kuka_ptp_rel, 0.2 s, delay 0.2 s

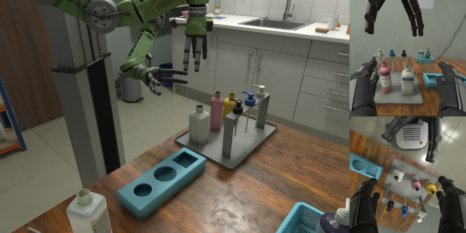R joints -24 -41 89 66 117 151 51, 384 -63 297, 0 0 -100, 0 100 0, 126, tips 18 -74 147, 18 74 147, -18 74 147, -18 -74 147. L joints -96 -49 44 65 55 85 7, 291 -53 204, 89 -45 0, -45 -89 0, 126, tips 18 74 147, 18 -74 147, -18 -74 147, -18 74 147. Torso joints 834. Base. Camera 555 -919 558, -25 84 -48, 96 27 -2

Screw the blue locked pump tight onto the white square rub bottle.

R: PTP_REL {A1 0.90, A2 2.93, A3 -0.68, A4 -2.23, A5 -0.15, A6 0.18, A7 -6.55}
R: GRIP(125.1)
R: SET_thumb({thumb_x 0.0, thumb_y 5.0, thumb_z 0.0})
R: SET_index({index_x 0.0, index_y -5.0, index_z 0.0})
R: SET_middle({middle_x 0.0, middle_y -5.0, middle_z 0.0})
R: SET_ring({ring_x 0.0, ring_y 5.0, ring_z 0.0})
L: PTP_REL {A1 1.59, A2 0.94, A3 0.24, A4 -2.28, A5 -0.70, A6 -1.44, A7 1.97}
L: GRIP(124.2)
L: SET_thumb({thumb_x 0.0, thumb_y -6.0, thumb_z 0.0})
L: SET_index({index_x 0.0, index_y 6.0, index_z 0.0})
L: SET_middle({middle_x 0.0, middle_y 6.0, middle_z 0.0})
L: SET_ring({ring_x 0.0, ring_y -6.0, ring_z 0.0})
SET_torso({t1 -5.1})
